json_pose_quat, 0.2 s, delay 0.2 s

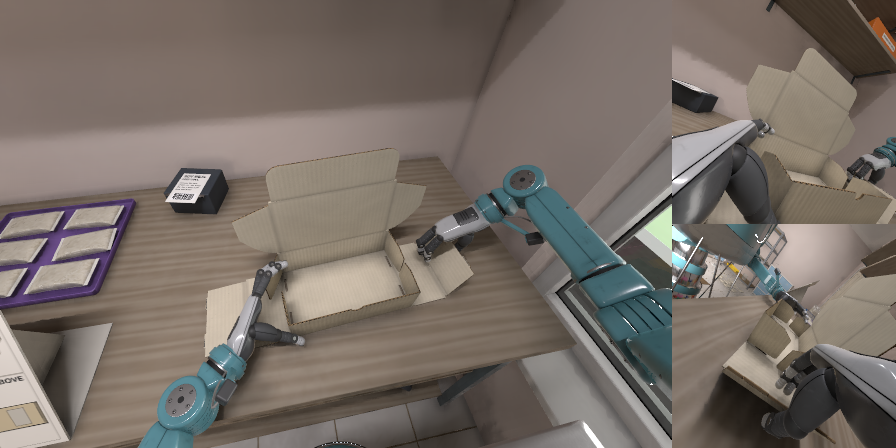R 470 -314 35, 1 17 -99, 7 98 17, 36, tips 15 17 124, 21 67 126, 4 69 125. L 399 3 62, 18 -96 -23, -96 -11 -26, 96, tips -21 13 113, 21 -129 107, 0 -139 103. Base. Head -11 48. Camera 146 -16 557, 66 -13 -74, -20 -98 0
{"right": {"position": [0.470, -0.314, 0.035], "rotation": [0.002, 0.037, 0.996, 0.085], "gripper": 0.036, "thumb": [0.015, 0.017, 0.124], "index": [0.021, 0.067, 0.126], "middle": [0.004, 0.069, 0.125]}, "left": {"position": [0.399, 0.003, 0.062], "rotation": [0.330, 0.531, -0.578, 0.524], "gripper": 0.096, "thumb": [-0.021, 0.013, 0.113], "index": [0.021, -0.129, 0.107], "middle": [0.000, -0.139, 0.103]}, "base": [0.000, 0.000, 0.000], "head": [-0.199, 0.834]}

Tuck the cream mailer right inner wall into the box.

{"right": {"position": [0.471, -0.314, 0.034], "gripper": 0.028, "index": [0.021, 0.057, 0.126], "middle": [0.004, 0.061, 0.125]}, "left": {"position": [0.400, 0.003, 0.057], "rotation": [0.344, 0.537, -0.569, 0.520], "thumb": [-0.021, 0.010, 0.114], "index": [0.021, -0.130, 0.107], "middle": [-0.009, -0.134, 0.105]}, "head": [-0.198, 0.834]}
